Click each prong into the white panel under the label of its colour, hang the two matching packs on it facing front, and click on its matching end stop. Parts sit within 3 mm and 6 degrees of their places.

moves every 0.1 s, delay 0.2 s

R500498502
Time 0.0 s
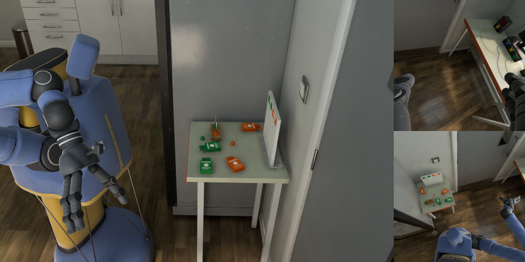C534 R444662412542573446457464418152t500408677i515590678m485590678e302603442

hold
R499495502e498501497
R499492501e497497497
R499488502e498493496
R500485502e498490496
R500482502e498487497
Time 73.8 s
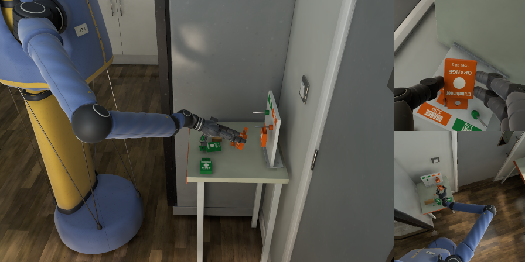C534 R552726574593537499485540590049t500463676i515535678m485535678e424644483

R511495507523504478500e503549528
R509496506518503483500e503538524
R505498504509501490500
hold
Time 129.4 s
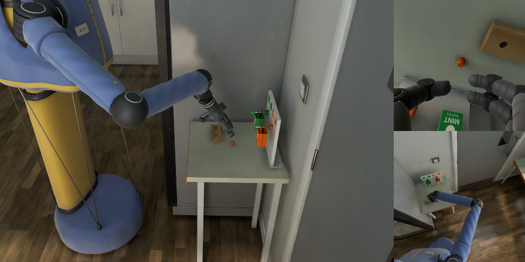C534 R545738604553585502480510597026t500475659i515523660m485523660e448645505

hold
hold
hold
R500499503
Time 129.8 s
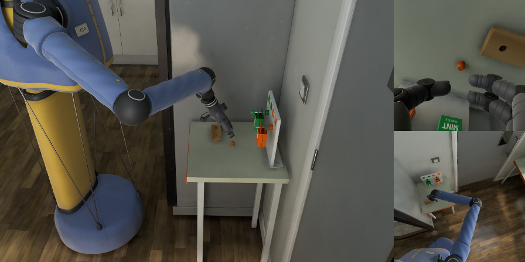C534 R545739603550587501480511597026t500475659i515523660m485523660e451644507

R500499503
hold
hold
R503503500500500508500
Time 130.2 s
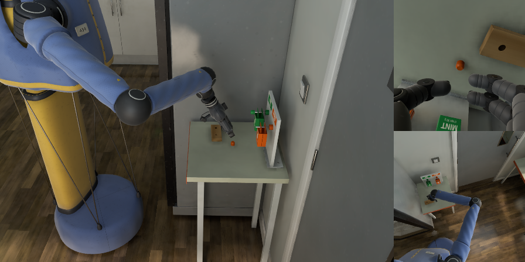C534 R545739604550587501480511597026t500475659i515523660m485523660e451644508

R507507499500500517500
R510509499499500522500
R510511499499500524500e534480540
R509513499499500526500e539471549
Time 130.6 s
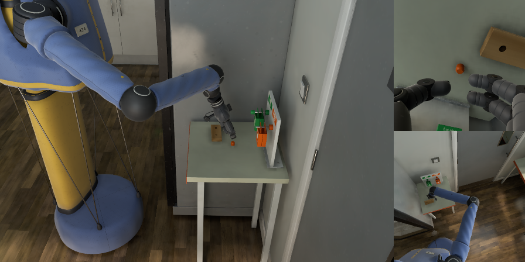C534 R547741604536593501478507597026t500475659i515523660m485523660e455643512

R509514499499500524500e538471554
R505519500499500515500e528479543
R501523499499501506500e514494525
R499520499e505504512
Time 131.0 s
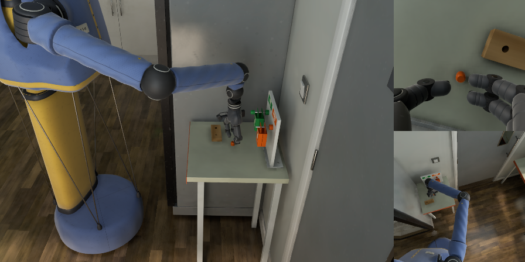C534 R550749603502600501476500597026t500475659i515523660m485523660e470633531

R499513500
hold
R499501502
hold
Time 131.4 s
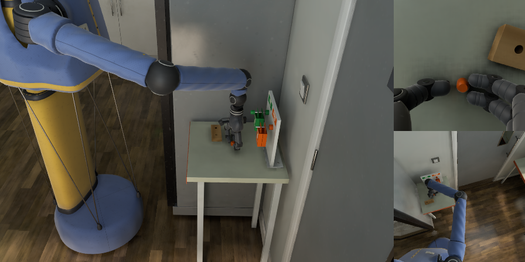C534 R550756602500600500477500597026t500475659i515523660m485523660e473632537

hold
hold
hold
R499499500
R499498499
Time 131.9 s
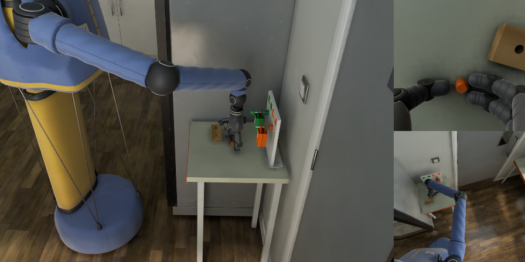C534 R550757603500600500477500597026t500475659i515523660m485523660e473632537

hold
hold
hold
R499499503
R498499504t500504500i500496500m500496500
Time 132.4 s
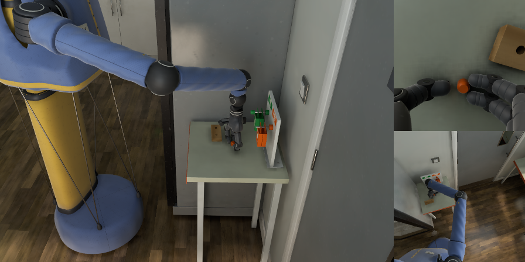C534 R550756602500600500477500597026t500475659i515523660m485523660e473632537

R498499504i500495500
Rt500504500i500495500m500496500
Rt500503500i500495500m500496500
Rt500503500i500495500m500496500
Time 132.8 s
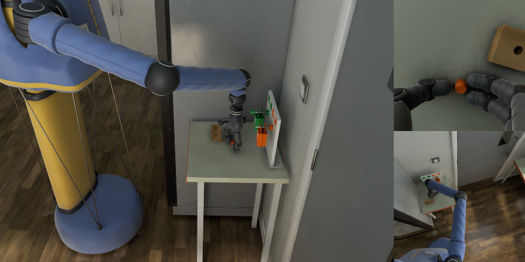C534 R550757603500600500477500597020t500478659i515521660m485521660e473632537

Rt500503500i500495500m500496500
Rt500504500i500495500m500496500
Rt500499500i500500499m500496501
Ri500501500m500496501
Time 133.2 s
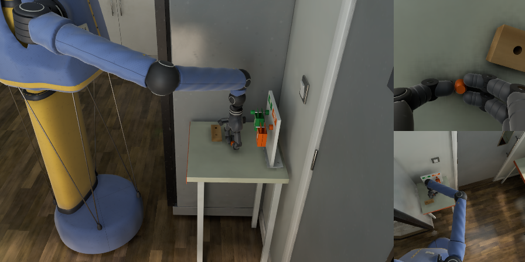C534 R550757603500600500477500597012t500481659i515515660m485516660e473632537

Rm500495500
Rt500505498i500496499m500498499
Rt500509496i500493497m500497497
Rt500507497i500495498
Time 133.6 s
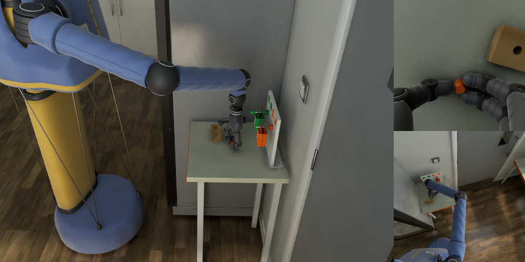C534 R550757603500600500477500597011t500480659i515515660m485512661e473632537

Rt500506497i500494497m500497497
Rt500506497i500493497m500496498
hold
Rt500507497i500492496m500495498
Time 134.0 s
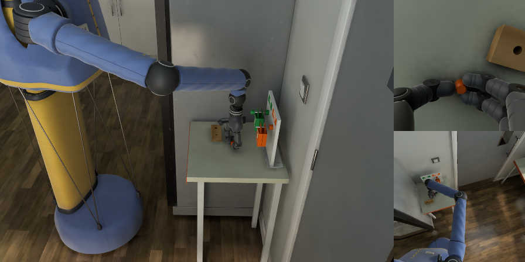C534 R550757603500600500477500597007t500483658i515514660m485512659e473632537

R499496501
R499483500500500499500i500491496
R500469498500500496500
R500460493501502488500
